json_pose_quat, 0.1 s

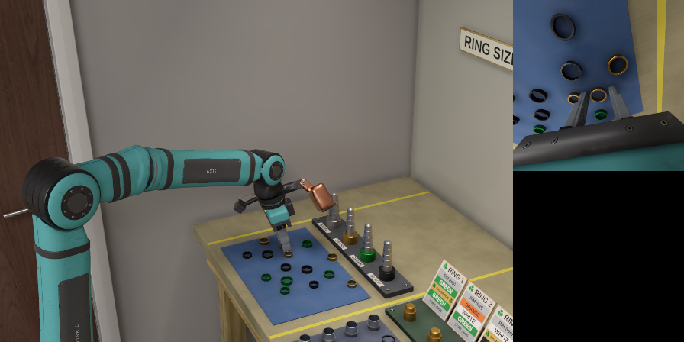R 650 236 15, 20 -2 -98, 12 99 0, 38. Camera 71 -1310 999, 29 86 -43, 94 -33 -4
{"arm": {"position": [0.650, 0.236, 0.015], "rotation": [0.103, 0.061, 0.993, -0.005], "gripper": 0.038}}

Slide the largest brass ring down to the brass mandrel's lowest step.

{"arm": {"gripper": 0.021}}
